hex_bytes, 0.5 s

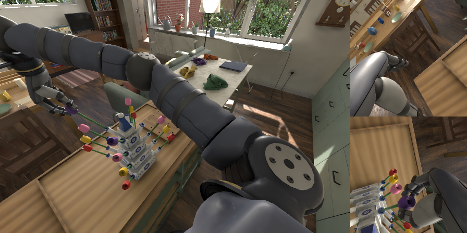R -352 288 346, 57 82 11, -82 57 2, 19, tips 16 29 124, 24 63 125, 7 62 125, -10 43 56, -22 42 51. L -553 249 42, 0 100 0, 72 0 -70, 96, tips 15 12 123, 21 -106 124, 4 -106 125, -13 -107 122, -28 -104 102. Base. Head -46 43. Camera 703, 0 68 73, 100 0 0

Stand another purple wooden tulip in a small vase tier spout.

8067FE99A800800800F3F800800800800800800800800800800800800800800800800800800800800800000800800800800800800800800800800800800800800800800800800800800
